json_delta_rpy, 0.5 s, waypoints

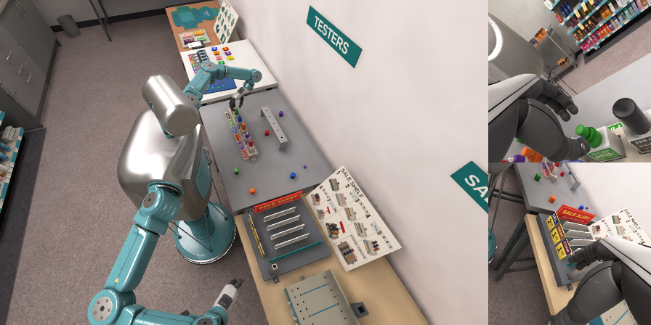R 280 -484 188, 0 0 -100, 51 86 0, 96, tips 15 -12 123, 24 105 124, 4 106 125. L 249 555 131, -13 -12 -98, 75 64 -17, 38, tips 15 -20 124, 24 -73 125, 7 -73 125. Base. Camera 355 -535 1114, -4 56 -83, 100 4 -2

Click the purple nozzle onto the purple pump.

{"right": {"position": {"x": 0.2, "y": 0.1, "z": 0.2}, "rotation": {"roll": 0.1, "pitch": 0.0, "yaw": -0.1}, "thumb": {"thumb_x": -0.1, "thumb_y": 0.0, "thumb_z": 0.0}, "index": {"index_x": -0.8, "index_y": 0.3, "index_z": -0.1}, "middle": {"middle_x": -0.1, "middle_y": 0.0, "middle_z": 0.0}}, "left": {"position": {"x": 2.6, "y": -3.1, "z": 10.6}, "rotation": {"roll": -0.1, "pitch": 0.1, "yaw": 1.2}, "grip": 0.39, "thumb": {"thumb_x": 0.1, "thumb_y": 0.1, "thumb_z": -0.3}, "index": {"index_x": 0.0, "index_y": -0.1, "index_z": 0.0}, "middle": {"middle_x": 0.0, "middle_y": -0.1, "middle_z": 0.0}}, "base": {"forward": 0.1, "left": 0.0, "turn_left": 0.0}}
